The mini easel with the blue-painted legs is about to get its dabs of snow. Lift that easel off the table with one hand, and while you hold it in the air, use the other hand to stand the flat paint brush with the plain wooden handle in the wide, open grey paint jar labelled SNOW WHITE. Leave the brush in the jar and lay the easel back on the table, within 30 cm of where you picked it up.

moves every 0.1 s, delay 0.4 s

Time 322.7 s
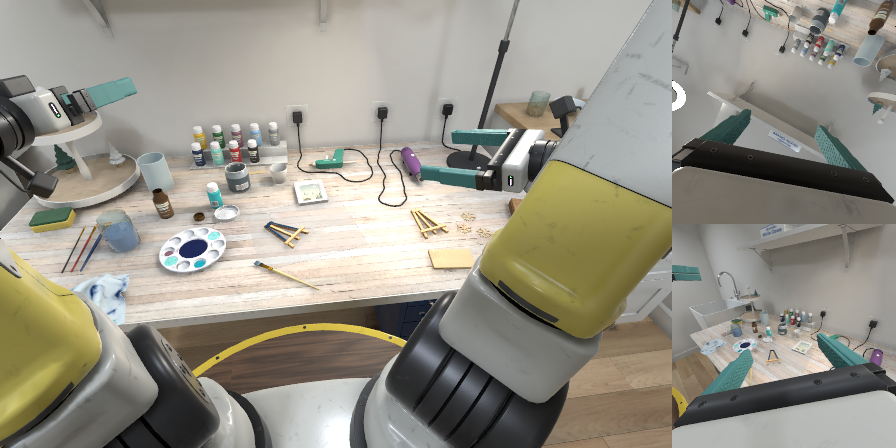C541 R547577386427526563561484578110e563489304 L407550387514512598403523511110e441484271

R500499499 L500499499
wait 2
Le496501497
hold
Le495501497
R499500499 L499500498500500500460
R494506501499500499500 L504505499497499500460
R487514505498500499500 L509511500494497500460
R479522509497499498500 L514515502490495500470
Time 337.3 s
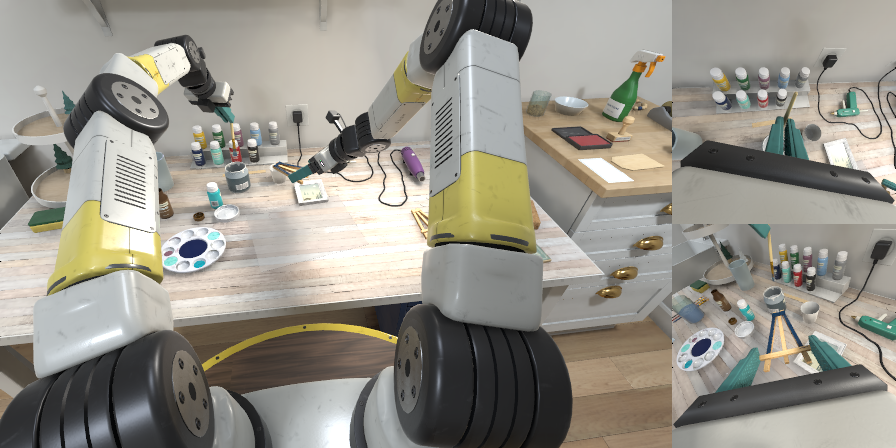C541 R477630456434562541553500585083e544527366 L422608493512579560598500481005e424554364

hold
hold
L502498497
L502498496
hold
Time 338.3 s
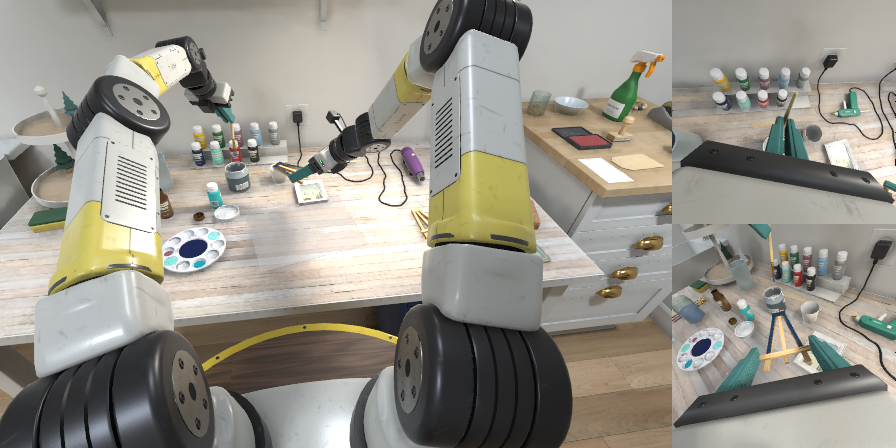C541 R477630456434562541553500585083e544527366 L422608493511579560598500481005e423554364

L500540495
L501538495
L500530495
L500521496
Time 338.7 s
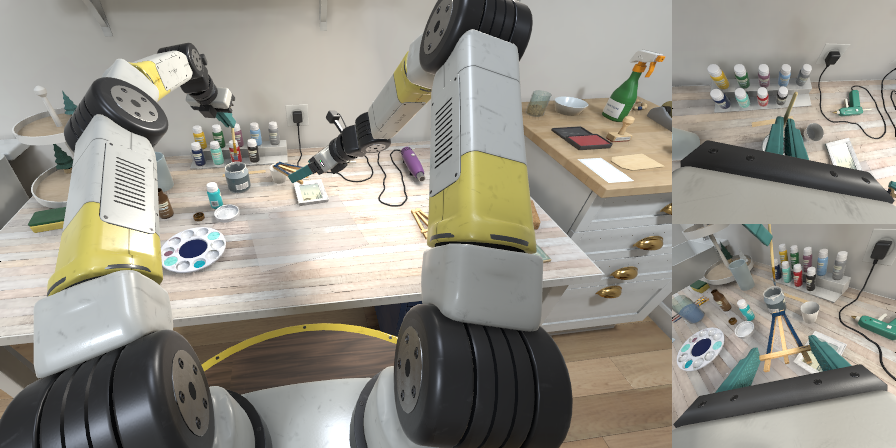C541 R477630456434562541553500585083e544527366 L422613493511579560598500481005e422556364

L500514497
L500509498
L500505498
hold
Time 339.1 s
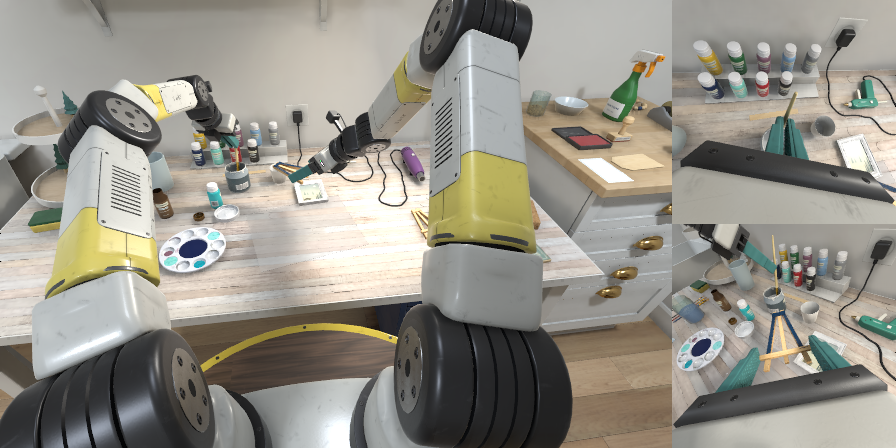C541 R477630456434562541553500585083e544527366 L422629492511579560598500481005e418560363

hold
L501499498
hold
L501499498500500500539
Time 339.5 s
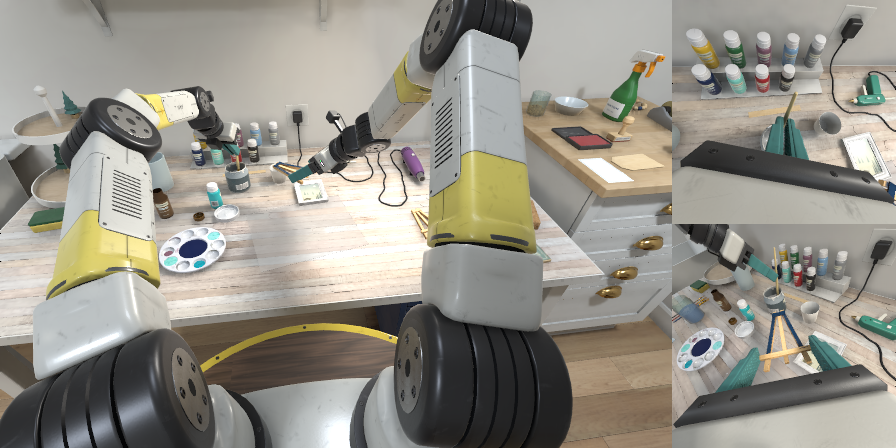C541 R477630456434562541553500585083e544527366 L422634491511579560598500481005e418562364

hold
hold
hold
hold
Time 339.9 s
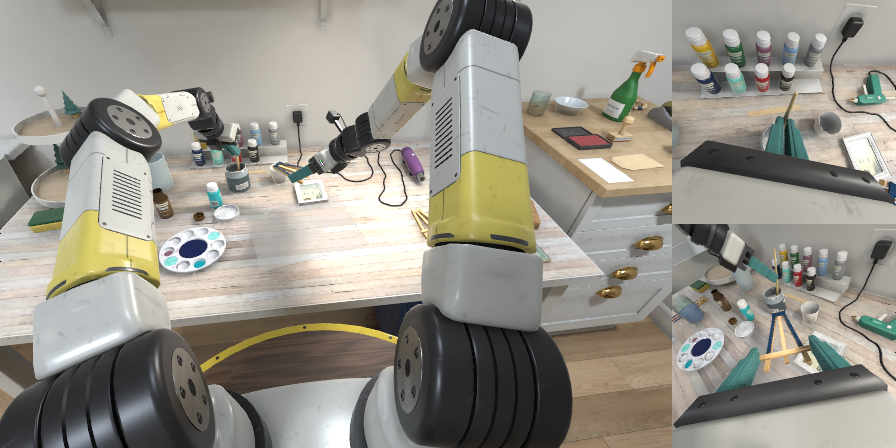C541 R477630456434562541553500585083e544527366 L422635491511579560598500481005e418562364

hold
L500497498
L499491493
L498482487
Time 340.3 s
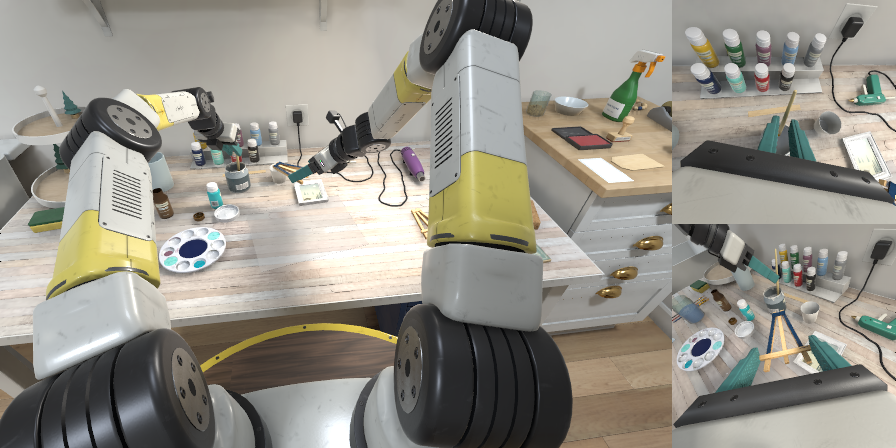C541 R477630456434562541553500585083e544527366 L422635491511579560598500481029e418562364

L497473482
L497467479500500500540
L496463476500500500540
L497462476499500500540
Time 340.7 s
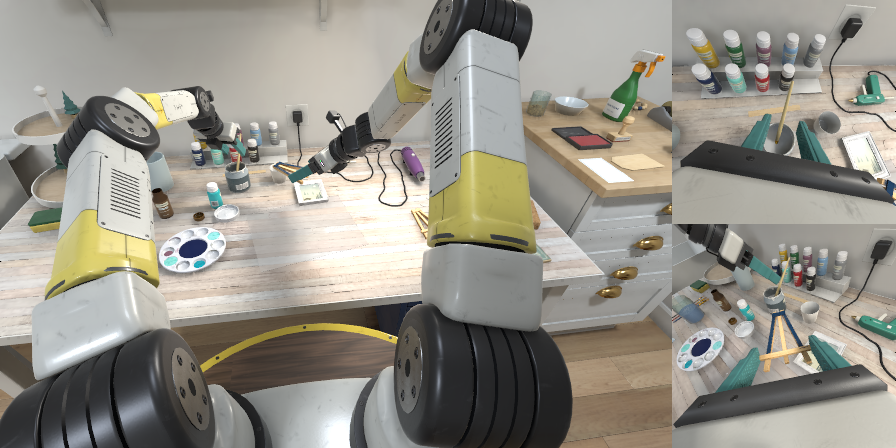C541 R477630456434562541553500585083e544527366 L422633490511579560598500481044e417560363

L497466478499500499540
L498472482500501499540
L497479486500500500525
L499485491
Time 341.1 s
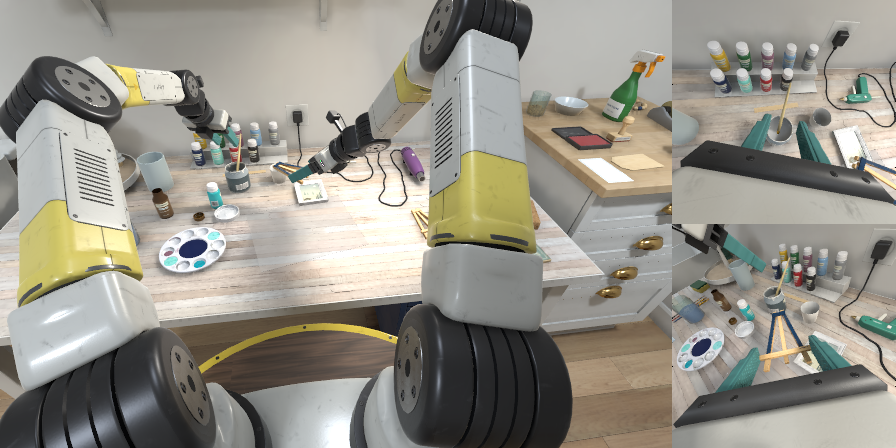C541 R477630456434562541553500585083e544527366 L420620482511579560598500482046e411544355

L500493495
hold
hold
hold
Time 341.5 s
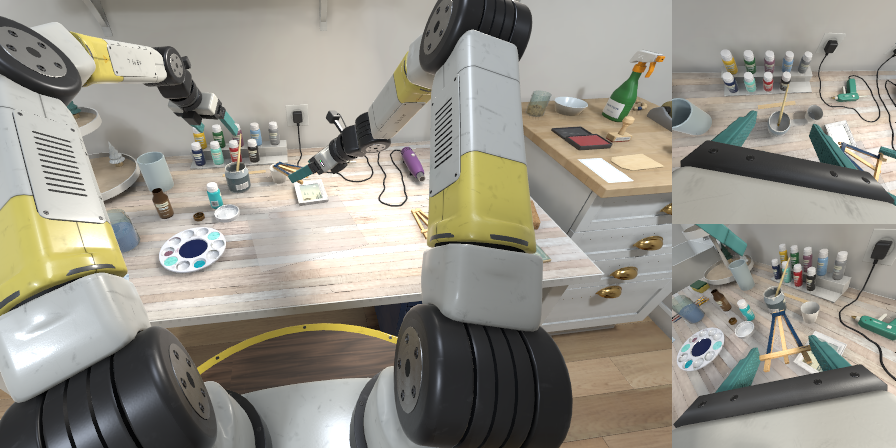C541 R477630456434562541553500585083e544527366 L418607474511579560598500482101e409533347

hold
hold
hold
hold
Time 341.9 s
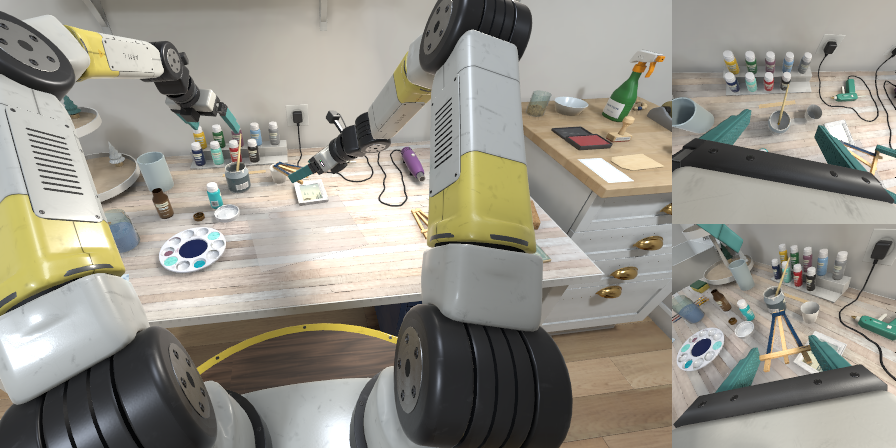C541 R477630456434562541553500585083e544527366 L418606473511579560598500482109e409532346

L500499500
hold
hold
hold
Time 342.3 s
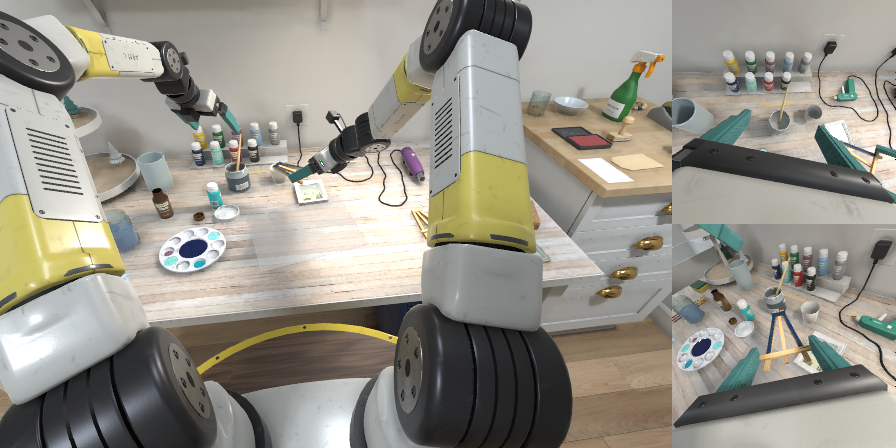C541 R477630456434562541553500585083e544527366 L418606473511579560598500482109e409532346

R498501487
R496504475
R494506464500500500500
R493509456
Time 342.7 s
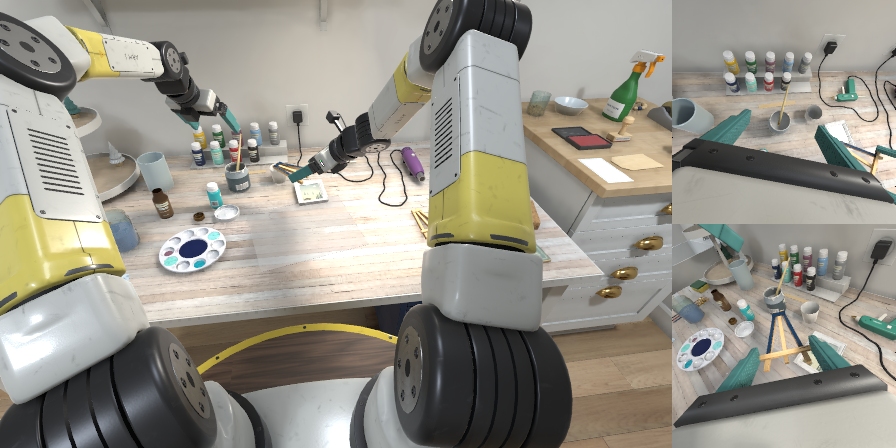C541 R477630456434562541553500585083e544527366 L418606474511579560598500482109e409532346

R492515452e509497496
R491521453
R492533462
R496543475
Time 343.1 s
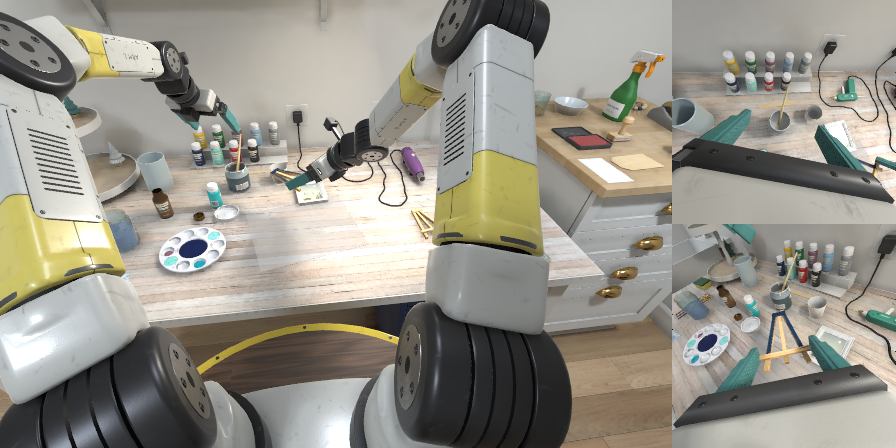C541 R475632446434562542553500585083e549525364 L418606474511579560598500482109e409532346

R499542488499500500500
R500535495
R500525498
R500517499
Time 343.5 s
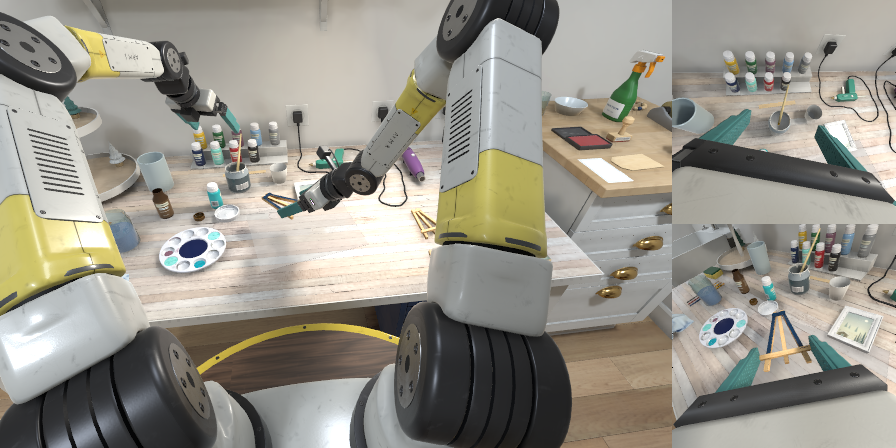C541 R472642428434562541553500585083e548524364 L418606474511579560598500482109e409532346

R501510499
R501506499
hold
R500500499
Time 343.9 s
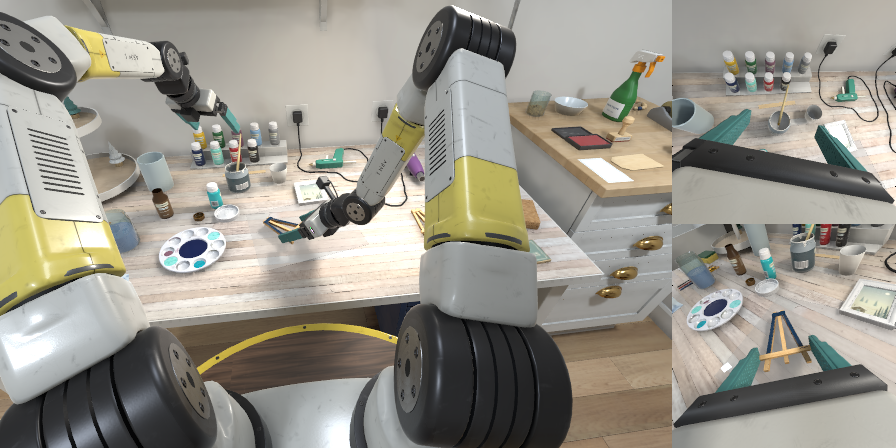C541 R471658424434563540553501585083e543535371 L418606474511579560598500482109e409532346

hold
hold
R500499499500500500521
hold
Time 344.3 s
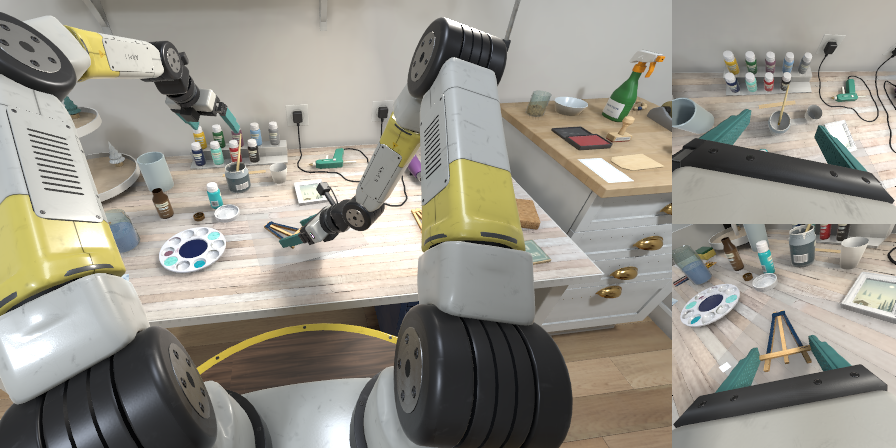C541 R471661424434563541553501585083e543537373 L418606474511579560598500482109e409532346

hold
hold
hold
hold
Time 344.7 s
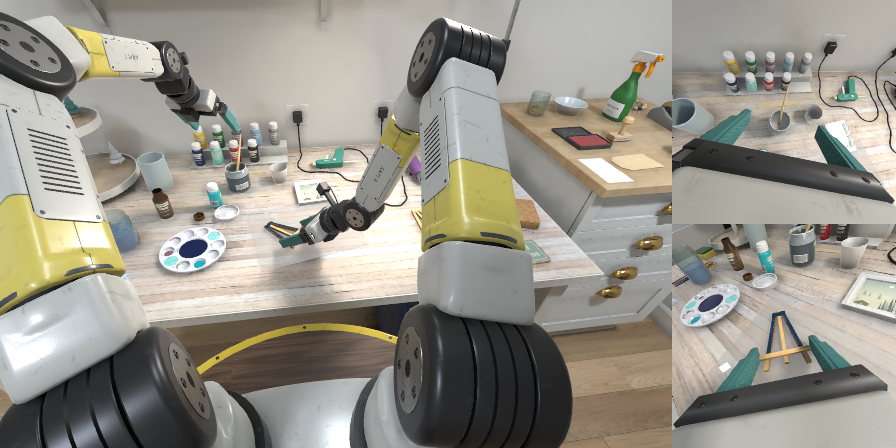C541 R471661424434563541553501585083e542537373 L418606474511579560598500482109e409532346

hold
hold
R504496497
R509490494
